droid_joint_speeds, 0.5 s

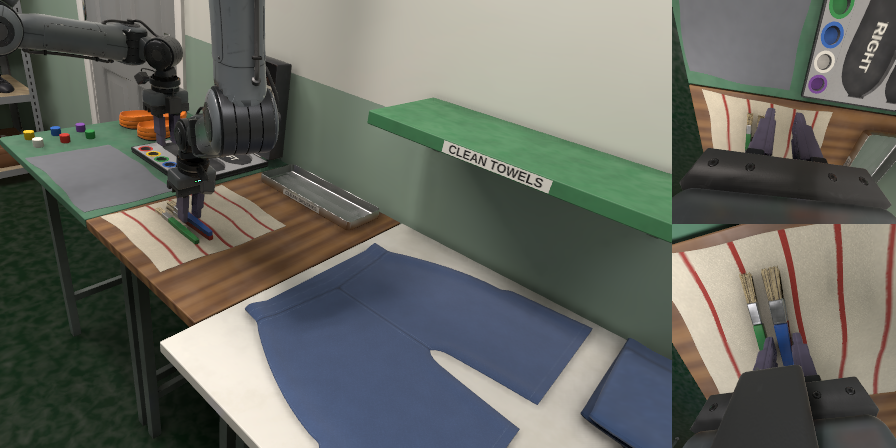R joints -2 11 -67 83 -13 -62 -9, 161 59 850, 1 16 -99, 100 -3 0, 25. L joints -33 2 7 119 -57 -84 -40, 210 229 970, 0 0 -100, 100 -2 0, 26. Torso joints 695. Base. Camera -375 -827 1426, 67 55 -49, 68 -72 12

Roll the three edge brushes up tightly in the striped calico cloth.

[-0.09, 0.28, -0.19, 0.43, 0.15, -0.24, 0.08, 0.73, -0.20, 0.99, -1.01, -0.03, 1.18, 0.49, 0.20, 0.73, 0.000, 0.000, 0.000, 0.000]
